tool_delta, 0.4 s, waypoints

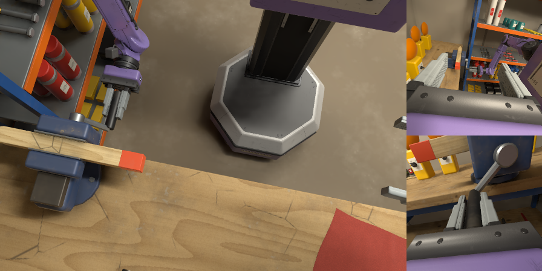R -237 964 292, -20 0 -98, -98 2 20, 26. L 282 541 97, -96 7 29, 29 -1 96, 94. Camera 1837, 0 97 23, 100 0 0

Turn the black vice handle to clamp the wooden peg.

R527482500500500498474 L500502498500500500500
